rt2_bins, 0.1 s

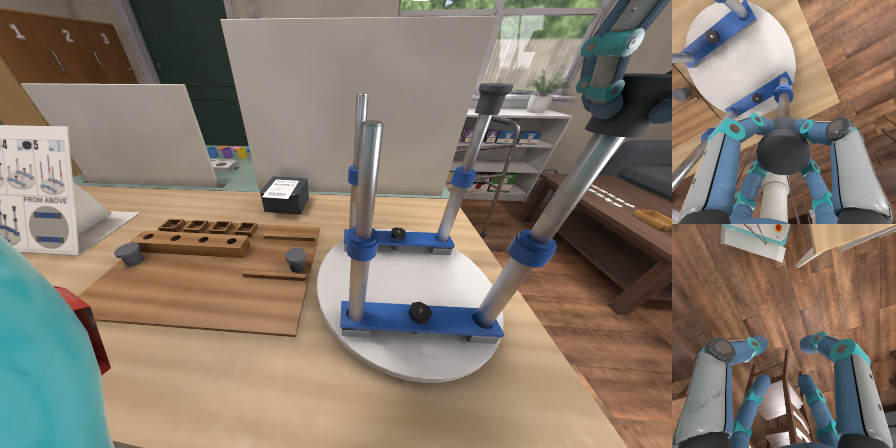R 302 -399 1181, 1 0 -100, 87 -49 1, 46, tips 0 -30 123, 29 0 123, 0 29 123, -29 0 123. L 444 -6 1143, 0 0 -100, 75 -66 0, 29, tips 0 21 122, 21 0 122, 0 -21 122, -21 0 123. Base. Head 38 36. Camera 145 54 1168, 64 50 -59, 62 -79 0

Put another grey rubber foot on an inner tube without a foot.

0 128 128 128 128 128 128 160 128 128 128 128 128 128 128 128 128 128 128 128 128 128 126 128 128 128 228 128 128 128 128 128 128 128 128 128 128 128 128 128 128 128 128 128
